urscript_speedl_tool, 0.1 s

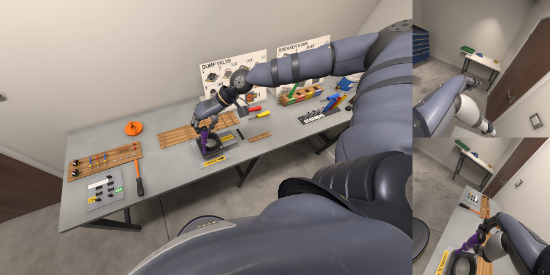R -8 487 350, -7 100 -7, -99 -8 -14, 21, tips 15 29 124, 24 65 125, 7 63 125, -11 43 56, -22 42 51. L -506 151 99, -66 54 53, 63 0 78, 96, tips 15 12 123, 21 -106 124, 4 -106 125, -13 -107 122, -28 -104 102. Base. Head -22 57. Camera 1615, 0 84 54, 100 0 0

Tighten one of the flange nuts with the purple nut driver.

speedl(in_tool([0.000, -0.002, -0.005, -0.06, -0.07, 0.69]), a=5) # right
rq_move(240) # right
set_thumb([0.011, 0.001, 0.000]) # right
set_index([0.000, 0.000, 0.000]) # right
set_middle([0.000, 0.000, 0.000]) # right
set_ring([0.000, 0.000, 0.000]) # right
set_little([0.000, 0.000, 0.000]) # right
speedl(in_tool([0.000, 0.000, 0.000, 0.00, 0.00, 0.00]), a=5) # left
rq_move(0) # left
set_thumb([0.000, 0.000, 0.000]) # left
set_index([0.000, 0.000, 0.000]) # left
set_middle([0.000, 0.000, 0.000]) # left
set_ring([0.000, 0.000, 0.000]) # left
set_little([0.000, 0.000, 0.000]) # left
set_base([0.000, 0.000, 0.00])
set_head([0.00, 0.00])
